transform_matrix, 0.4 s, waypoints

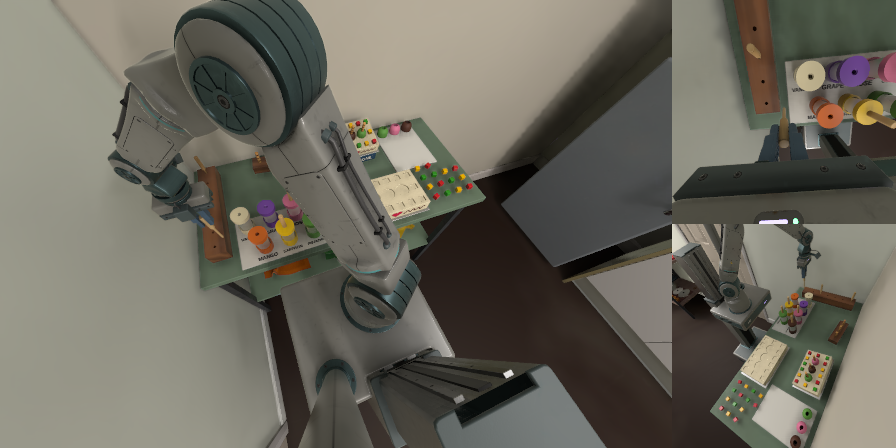R 384 350 209, 0 0 -100, -2 -100 0, 13. Base. Camera -15 128 733, 45 -17 -88, -35 -94 0
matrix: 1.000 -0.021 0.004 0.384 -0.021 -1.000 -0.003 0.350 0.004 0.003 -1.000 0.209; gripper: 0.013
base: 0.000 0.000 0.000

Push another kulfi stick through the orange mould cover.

matrix: 1.000 -0.022 0.002 0.372 -0.022 -1.000 -0.007 0.256 0.002 0.006 -1.000 0.231; gripper: 0.008
